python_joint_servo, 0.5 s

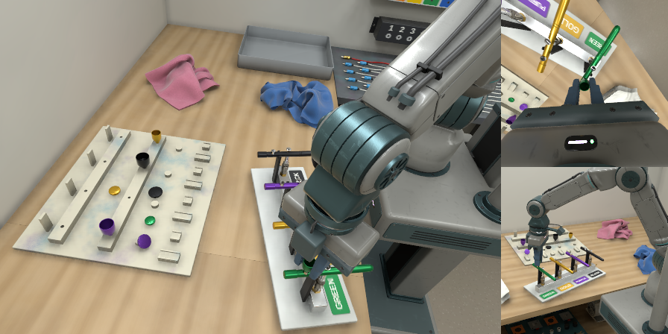R joints -73 28 -24 100 13 56 173, 349 408 930, -1 -2 -100, -77 63 0, 18. Torso joints 452. Base. Camera 441 654 1341, 3 -72 -70, -99 -13 9
arm.servo_j([-1.268, 0.480, -0.412, 1.750, 0.222, 0.980, 3.028])
arm.gripper.move(0.018)
torso.move(0.452)
base.move(0.000, 0.000, 0.000)

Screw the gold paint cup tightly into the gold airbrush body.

arm.servo_j([-1.306, 0.485, -0.463, 1.748, 0.250, 0.990, 3.005])
arm.gripper.move(0.031)
